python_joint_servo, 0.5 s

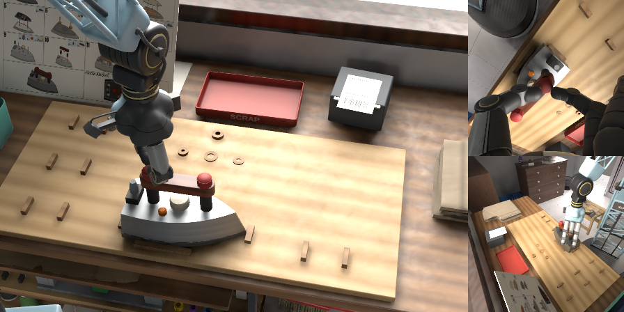R joints 19 23 -10 126 9 31 -57, 514 -233 158, 1 1 -100, 93 36 1, 14, tips 0 -19 156, 30 125 157, 0 18 160, -30 124 158. Torso joints 519. Base. Camera -400 -324 1088, 71 -5 -71, -8 -100 -2
arm.servo_j([0.329, 0.395, -0.174, 2.200, 0.149, 0.548, -0.990])
arm.gripper.move(0.014)
arm.move_thumb(0.000, -0.019, 0.156)
arm.move_index(0.030, 0.125, 0.157)
arm.move_middle(0.000, 0.018, 0.160)
arm.move_ring(-0.030, 0.124, 0.158)
torso.move(0.519)
base.move(0.000, 0.000, 0.000)

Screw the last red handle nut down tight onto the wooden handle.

arm.servo_j([0.107, 0.434, -0.426, 2.205, 0.343, 0.553, -0.135])
arm.move_thumb(0.000, -0.023, 0.163)
arm.move_middle(0.000, 0.015, 0.159)
arm.move_ring(-0.030, 0.125, 0.157)
